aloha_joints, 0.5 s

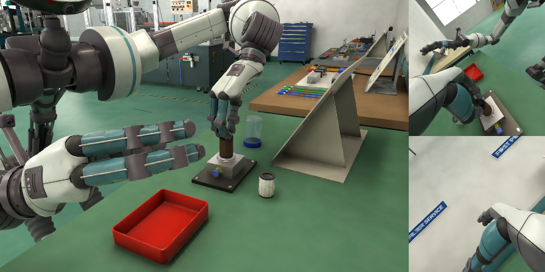R joints 63 44 -19 125 21 -21 107, 755 -131 251, 41 91 5, 83 -39 40, 119, tips 21 -13 152, 30 130 154, 6 130 155. L joints -7 113 48 123 131 -55 -44, 569 217 125, -1 -1 -100, -12 99 0, 15, tips 21 -39 153, 34 -75 154, 8 -75 154. Torso joints 280. Camera 1020 -345 393, -64 68 -37, 73 68 -2
[-0.116, 1.975, 0.841, 2.139, 2.294, -0.955, -0.770, 0.13, 0.021, -0.039, 0.153, 0.034, -0.075, 0.154, 0.008, -0.075, 0.154, 1.093, 0.765, -0.331, 2.181, 0.359, -0.368, 1.865, 1.00, 0.021, -0.013, 0.152, 0.030, 0.130, 0.154, 0.006, 0.130, 0.155, 0.280]

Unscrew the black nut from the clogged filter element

[0.137, 1.947, 0.627, 2.344, 1.719, -0.783, 0.286, 0.00, 0.024, -0.061, 0.146, 0.032, -0.064, 0.150, 0.008, -0.064, 0.150, 1.093, 0.764, -0.331, 2.180, 0.358, -0.368, 1.865, 1.00, 0.021, -0.013, 0.152, 0.030, 0.130, 0.154, 0.006, 0.130, 0.155, 0.280]
